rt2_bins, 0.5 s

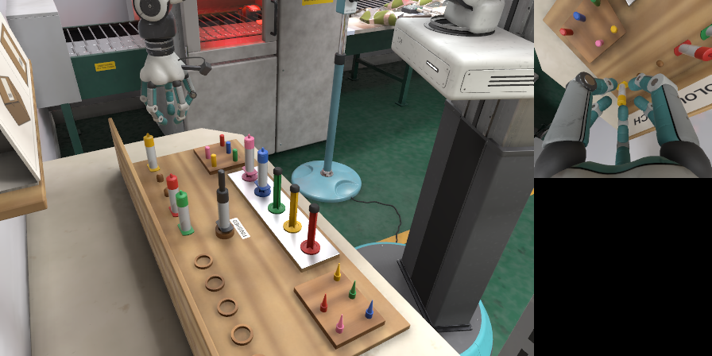R 714 -10 173, -1 -1 -100, 92 39 -1, 38, tips 0 -27 146, 25 -8 146, 16 21 146, -16 22 146, -26 -8 147. Base. Camera 554 879 588, -7 -82 -56, -100 8 1

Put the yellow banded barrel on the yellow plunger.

0 173 113 110 128 128 128 194 128 128 128 128 128 128 128 128 128 128 128 128 128 128 128 128 128 128
